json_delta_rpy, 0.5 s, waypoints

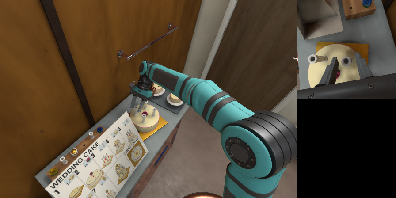R 704 -258 116, 0 50 -87, 100 0 0, 39. Camera 372 173 763, 35 -59 -72, -83 -56 6

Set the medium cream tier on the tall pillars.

{"arm": {"position": {"x": -13.8, "y": -28.2, "z": 40.1}, "rotation": {"roll": 0.4, "pitch": -3.1, "yaw": 0.7}, "grip": 0.47}}
